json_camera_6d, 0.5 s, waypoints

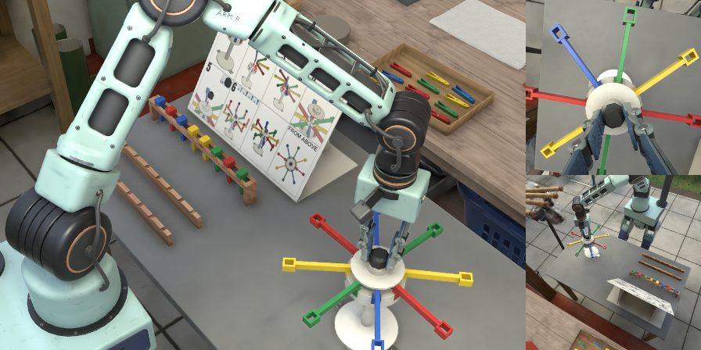R 191 127 1187, 0 71 71, -90 -31 30, 30. Base. Camera 1152, 0 -70 -71
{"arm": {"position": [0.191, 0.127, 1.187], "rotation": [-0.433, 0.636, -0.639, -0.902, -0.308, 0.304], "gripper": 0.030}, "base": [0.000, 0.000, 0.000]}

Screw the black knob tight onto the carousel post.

{"arm": {"position": [0.191, 0.128, 1.186], "rotation": [-0.404, 0.644, -0.650, -0.915, -0.291, 0.280], "gripper": 0.044}, "base": [0.000, 0.000, 0.000]}
